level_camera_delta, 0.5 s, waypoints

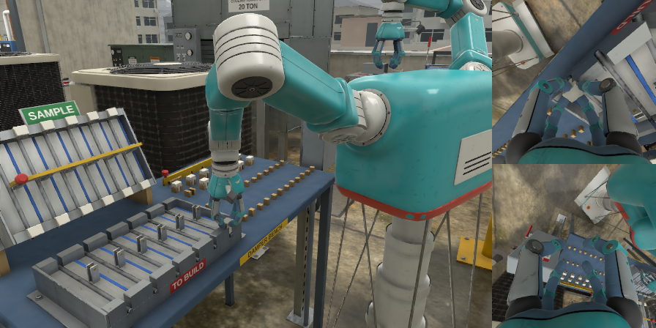R 454 92 1194, -1 100 0, -82 0 -57, 40, tips 0 -27 123, 26 0 123, 0 26 123, -26 0 123. L -51 416 755, -1 100 3, -55 2 -83, 21, tips 0 16 121, 14 0 121, 0 -18 122, -15 0 121. Base. Camera 488, 0 34 94, 100 1 0

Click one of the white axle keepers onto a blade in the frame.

R500500500500500500501t500500500i500500500m500500500r500500500 L490466517500500500523t500516501i518500502m500486501r483500502 B500500500
